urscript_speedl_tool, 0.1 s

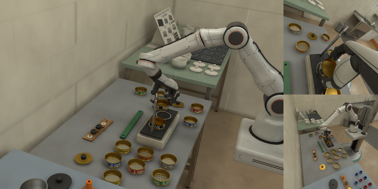R 185 795 1489, -1 100 1, 89 0 46, 73, tips 22 18 176, 34 112 178, 9 113 178, -14 60 80, -31 59 72. Base. Camera 1688, 4 45 89, 100 -9 0

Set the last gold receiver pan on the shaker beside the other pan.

speedl(in_tool([-0.008, 0.035, 0.104, 0.03, -0.04, 0.04]), a=5)
rq_move(147)
set_thumb([0.000, 0.000, 0.000])
set_index([0.000, 0.000, 0.000])
set_middle([0.000, 0.000, 0.000])
set_ring([0.000, 0.000, 0.000])
set_little([0.000, 0.000, 0.000])
set_base([0.000, 0.000, 0.00])
